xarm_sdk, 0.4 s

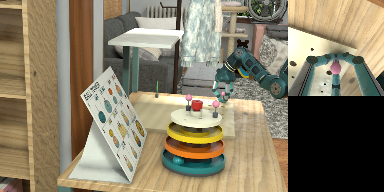R 425 -280 32, 0 0 -100, -98 19 0, 10, tips 0 -13 152, 11 6 152, -11 7 152. Base. Camera 431 1729 585, 18 -95 -27, -98 -20 3
arm.set_servo_cartesian([425.0, -280.4, 32.2, -179.8, -0.1, -100.7])
arm.set_gripper_position(56)
arm.move_thumb(0.0, -13.5, 151.7)
arm.move_index(11.1, 6.4, 152.2)
arm.move_middle(-11.5, 6.6, 152.1)
base.move(0.0, 0.0, 0.0)

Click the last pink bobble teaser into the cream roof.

arm.set_servo_cartesian([425.9, -278.5, 58.6, -179.8, -0.1, -100.7])
arm.set_gripper_position(0)
arm.move_thumb(0.0, 0.3, 144.1)
arm.move_index(-7.6, -4.4, 140.5)
arm.move_middle(6.5, -4.4, 140.1)
